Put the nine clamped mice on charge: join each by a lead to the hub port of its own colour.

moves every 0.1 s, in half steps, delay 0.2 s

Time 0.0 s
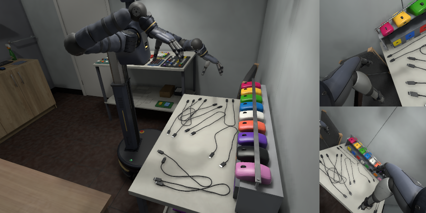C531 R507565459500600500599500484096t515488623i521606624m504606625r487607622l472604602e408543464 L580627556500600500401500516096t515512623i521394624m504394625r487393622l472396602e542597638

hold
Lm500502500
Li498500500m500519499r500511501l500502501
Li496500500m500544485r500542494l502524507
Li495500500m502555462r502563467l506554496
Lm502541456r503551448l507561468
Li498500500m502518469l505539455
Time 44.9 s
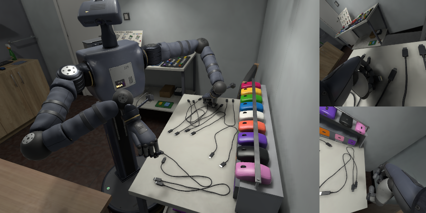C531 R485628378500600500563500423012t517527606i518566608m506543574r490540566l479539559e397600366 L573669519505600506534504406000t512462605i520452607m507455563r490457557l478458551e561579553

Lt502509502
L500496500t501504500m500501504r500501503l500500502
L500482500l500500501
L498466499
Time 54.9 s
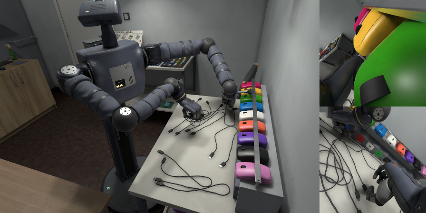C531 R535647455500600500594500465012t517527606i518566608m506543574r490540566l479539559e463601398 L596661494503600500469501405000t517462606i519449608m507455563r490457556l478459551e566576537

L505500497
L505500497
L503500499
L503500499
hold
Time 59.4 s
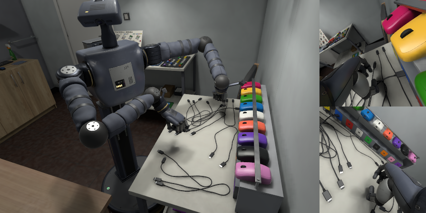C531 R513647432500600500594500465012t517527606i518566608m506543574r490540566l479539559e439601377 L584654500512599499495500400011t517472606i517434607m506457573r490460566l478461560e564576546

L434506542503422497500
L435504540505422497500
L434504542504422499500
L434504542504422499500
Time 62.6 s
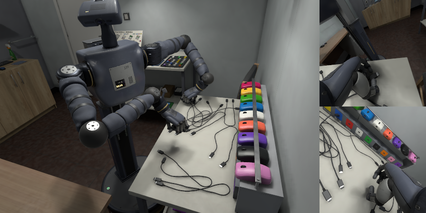C531 R513647432500600500594500465012t517527606i518566608m506543574r490540566l479539559e440600377 L539669537494598520599503511011t518471606i517434608m506457574r490460566l479461560e537578582

L500506492t499501501
L500510500
L499510504
Lt498501502
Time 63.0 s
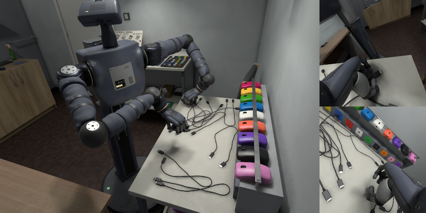C531 R513647432500600500594500465012t517527606i518566608m506543574r490540566l479539559e440600377 L539669534495598520599503511010t519471606i517434608m506457574r490460566l479461560e541577579

Lt497501502
hold
hold
L501506498t497502503
L500502494
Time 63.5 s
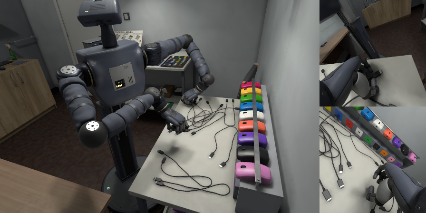C531 R513647432500600500594500465012t517527606i518566608m506543574r490540566l479539559e440600377 L539669534495598520599502511010t518471605i517435608m506457574r490460566l479461560e540577580

L500506494
L501510498
L500512500
Lt496502503
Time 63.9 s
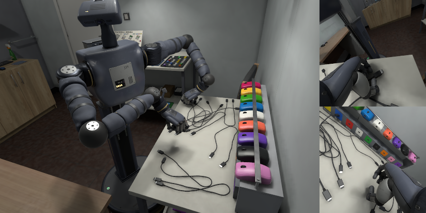C531 R513647432500600500594500465012t517527606i518566608m506543574r490540566l479539559e440600377 L539669533495598520599503512010t518471606i517434608m506457574r490460566l479461560e541577579

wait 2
Lt498496501i500505500
Lt499496501i501505500
L500510500i501505500
Li501505500
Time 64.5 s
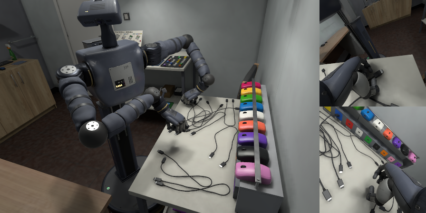C531 R513647432500600500594500465012t517527606i518566608m506543574r490540566l479539559e440600377 L539669533496598520599502512010t519471606i518435608m506457574r490460566l479461560e541577579

hold
Lt498498501i500504500
Li500504500
Lt499499500i500502499
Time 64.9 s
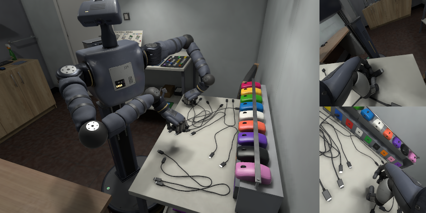C531 R513647432500600500594500465012t517527606i518566608m506543574r490540566l479539559e440600377 L539669533495598520599503512003t519467605i519442607m506457574r490460566l479461560e541577579

Lt500493497i502508496m500500498r500499498l500500498
Lt501485493i503514492m500500497r500500497l501500497
Lt501485493i503514492m500500497
Lt501486494m500500497r500500497l501499497
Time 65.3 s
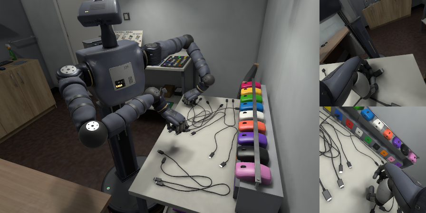C531 R513647432500600500594500465012t517527606i518566608m506543574r490540566l479539559e440600377 L539670533495598520599503511000t519465604i519445606m506457574r490460565l478461559e541577579

Li502513493m500500497r500500497
Lt501486493i503513492m500500497l500500498
Lt501485493m500500497r500500497l500500498
hold
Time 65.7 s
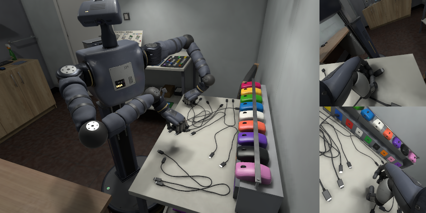C531 R513647432500600500594500465012t517527606i518566608m506543574r490540566l479539559e440600377 L539670533495598520599503511000t518462604i519448606m506457569r490460561l479460555e542577579

Li503514491m500500497r500499497l500499498
hold
hold
Lt502484492m500499498r500499499l500499498
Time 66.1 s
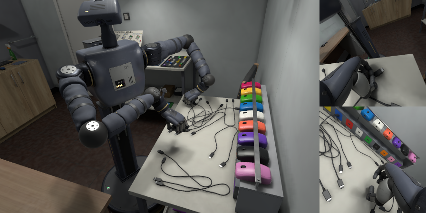C531 R513647432500600500594500465012t517527606i518566608m506543574r490540566l479539559e440600377 L539670533495598520599503511000t518462604i519448606m506457566r490460559l479460553e541577579

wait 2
Lm500499499r499499499
L499500502
L499484502
L506468489501510503500t502484491i503515490r500499499
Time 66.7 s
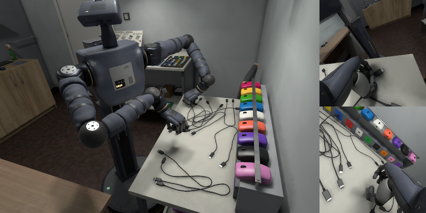C531 R513647432500600500594500465012t517527606i518566608m506543574r490540566l479539559e440600377 L539670533495598520599503511000t518462604i519448606m506455563r490458557l478459551e541577579

L516458463500526500500t501488493i502513492
L524464438500542500500t501492496i502509495m500500499l500499500
L533480420502556501500t500493496i501508495
L538492411502562501500
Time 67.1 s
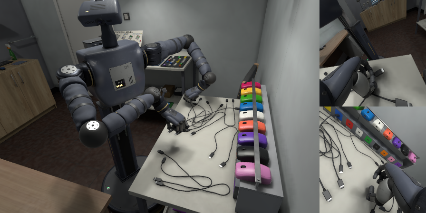C531 R513647433500600500594500465012t517527606i518566608m506543574r490540566l479539559e440600377 L541664530496598520600503502000t518461606i519448608m506455563r490457556l478458551e543577577

L539496409500564500500t501492496m500500501
L539498409500564500500e561506379
L538498411501562498500e548502379
L538498411501562498500e535502387
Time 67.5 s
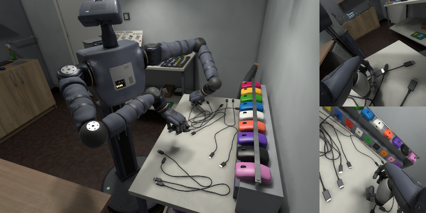C531 R513647432500600500594500465012t517527606i518566608m506543574r490540566l479539559e440600377 L549661511505598521591504459000t518462606i520448608m506455562r490457556l478458550e559580556

L538500411500564500500e525500393
L538500411500564500500e516500396
L538498411499564497500e508498402
L538498413499564497500t501491495i501509495l501501500e502494413
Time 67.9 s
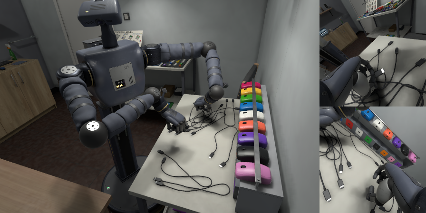C531 R513648432500600500594500465012t517527606i518566608m506543574r490540566l479539559e440601377 L558661492514598516562504421000t518462606i520448608m506455563r490457556l478458550e568580530

L540498414499564497500t501492495e497496422
L540500420498566499500i501508495e495494436
L540500433500566500500t501491495i502509495e495488450
L538500451501554498500i501508495
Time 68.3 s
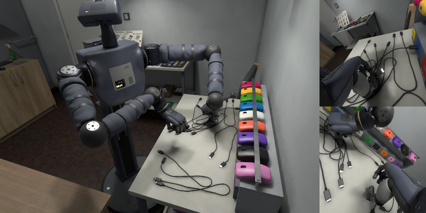C531 R513647432500600500594500465012t517527606i518566608m506543574r490540566l479539559e440600377 L567660472521598507518504402000t517462606i519448608m506455563r490457556l478458550e568579511

L536498472499536497500
L527498488498520499500i500508495
L514500496
L504500501500502500500
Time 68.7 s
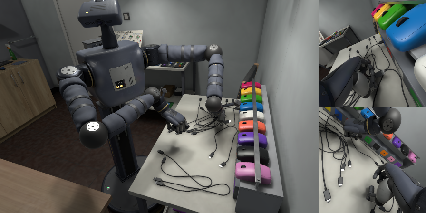C531 R513647432500600500594500465012t517527606i518566608m506543574r490540566l479539559e440601377 L576660461522597499478504402000t517461606i523449608m506455563r490457556l478458550e568577504

Lt503494497i499506497l500500501
L498500499t503496498i499504498m500501502r500501502l500500502
L503502499499498502500m500501503r500501503l501501503
L509502499498494506500
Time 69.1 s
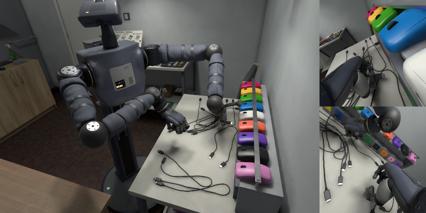C531 R513647432500600500594500465012t517527606i518566608m506543574r490540566l479539559e440601377 L577660460522598498475503403000t515461606i520449608m506455563r490457556l478458550e568577504

L513502500498490508500m500500503r500501502l501501502
L515502500500490508500
L515504498500490508500
L515504498500490508500
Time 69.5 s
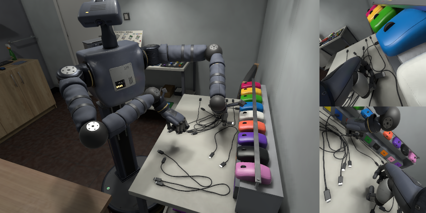C531 R513647432500600500594500465012t517527606i518566608m506543574r490540566l479539559e440601377 L579660460519598498478502402000t514462606i519449608m506456566r490458559l479460553e568577504

L515502498498490508500
L515502498498492508500
L511502499498494506500
hold
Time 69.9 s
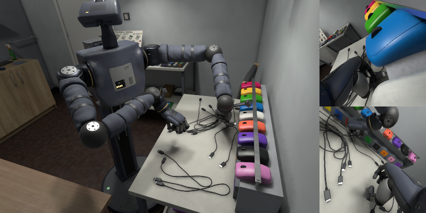C531 R513647432500600500594500465012t517527606i518566608m506543574r490540566l479539559e440601377 L582661460513599498486500401000t514462606i519449608m506456567r490459559l479460554e568578504

hold
hold
hold
hold
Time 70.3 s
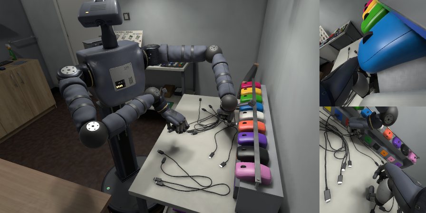C531 R513647432500600500594500465012t517527606i518566608m506543574r490540566l479539559e440601377 L583661459510599498488499401000t514462606i519449608m506456567r490459559l479460554e568579504

L500500500493500502500
L500498500486500506500
L500498500481500507500
L500498500481502507500
L500498500481502507500
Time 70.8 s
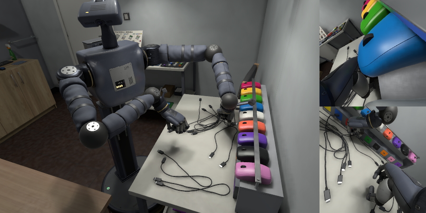C531 R513647432500600500594500465012t517527606i518566608m506543574r490540566l479539559e440601377 L583661459508599493489494401000t514462606i519449608m506456567r490459559l479460554e568578507

L498498499481500509500
L498498499481500509500
L500498500481502507500
L499500502481502507500
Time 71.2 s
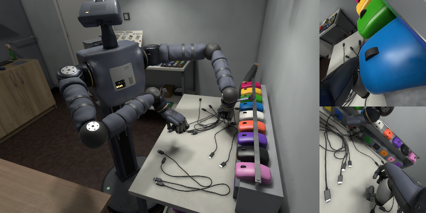C531 R513647432500600500594500465012t517527606i518566608m506543574r490540566l479539559e440601377 L583661459503598478489479403000t514462606i519449608m506456567r490459559l479460554e569578516

L498500499481500507500
L498500499481500507500
L498498499481502507500
L500498500481502509500
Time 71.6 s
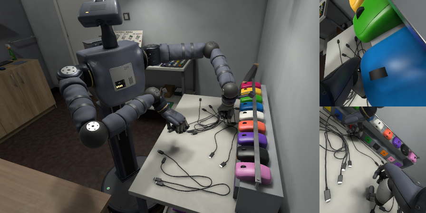C531 R513647432500600500594500465012t517527606i518566608m506543574r490540566l479539559e440601377 L583661458498593464490464407000t514462606i519449608m506456567r490459559l479460554e569578523

L500500500483500507500
L500500500489500503500
hold
hold
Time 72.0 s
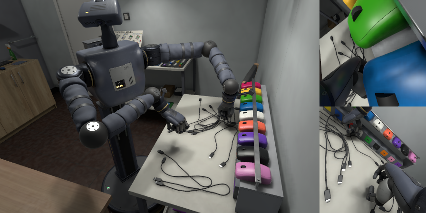C531 R513647432500600500594500465012t517527606i518566608m506543574r490540566l479539559e440601377 L582661458493587452491452413000t514462606i519449608m506456567r490459559l479460554e568579531

hold
hold
hold
L500500500509500497500
L498498499519500493500
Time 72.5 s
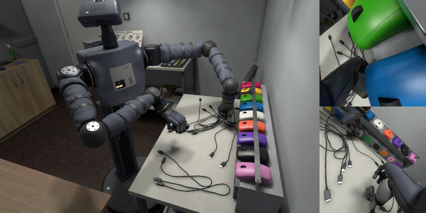C531 R513647432500600500594500465012t517527606i518566608m506543574r490540566l479539559e440601377 L582660457493586450491450414000t514462606i519449608m506456567r490459559l479460554e568579532

L499498497521500492500
L499498497521500492500
L498498499521498492500
L498498499521498492500
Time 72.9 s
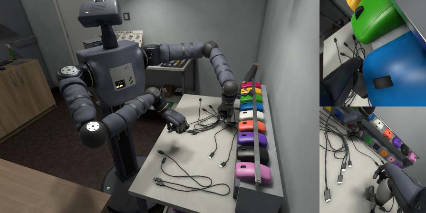C531 R513647432500600500594500465012t517527606i518566608m506543574r490540566l479539559e440601377 L582660458497592462489462408000t514462606i519449608m506456567r490459559l479460554e568578526

L499500497521500492500e501490456
L499500497521500492500
L499498497521500492500
L498500499519500491500
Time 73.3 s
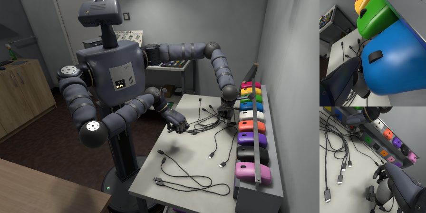C531 R513647432500600500594500465012t517527606i518566608m506543574r490540566l479539559e440601377 L582660458502597477488477403000t514462606i519449608m506456567r490459559l479460554e569577517

L500500500513500493500
L500500500
hold
hold
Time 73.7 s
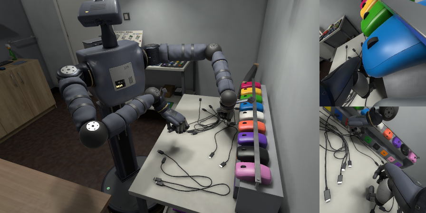C531 R513648432500600500594500465012t517527606i518566608m506543574r490540566l479539559e440600377 L582660458507599488487489401000t514462606i519449608m506456567r490459559l479460554e568577509

L503498499
L505498497499498502500
L505500497
L504502499
hold
